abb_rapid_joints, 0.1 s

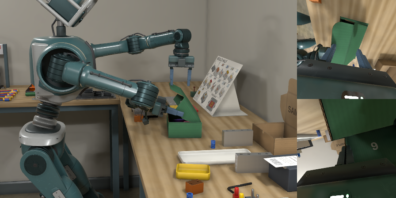R joints 74 16 -107 109 -2 -100 109, 516 -36 955, 95 -13 -28, 14 99 2, 2. L joints 97 18 -83 71 95 -102 -43, 533 82 1066, -3 0 -100, 99 -12 -3, 64. Torso joints 406. Base. Camera 207 -1697 1386, 10 97 -21, 99 -10 0
T_ROB_R: MoveAbsJ [74.1,16.5,-106.6,109.3,-2.1,-100.3,109.3], vmax, fine, tool0;
T_ROB_R: g_MoveTo 2.0;
T_ROB_L: MoveAbsJ [96.6,18.0,-83.0,70.6,94.6,-101.8,-43.4], vmax, fine, tool0;
T_ROB_L: g_MoveTo 63.9;
Set_torso [406.2];
Set_base [0.0,0.0,0.0];

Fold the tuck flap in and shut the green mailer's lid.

T_ROB_R: MoveAbsJ [74.1,16.6,-106.2,109.3,-1.7,-100.1,109.3], vmax, fine, tool0;
T_ROB_R: g_MoveTo 0.1;
T_ROB_L: MoveAbsJ [93.5,19.3,-84.2,73.7,92.1,-98.1,-42.2], vmax, fine, tool0;
T_ROB_L: g_MoveTo 63.6;
Set_base [-0.1,-0.2,0.0];
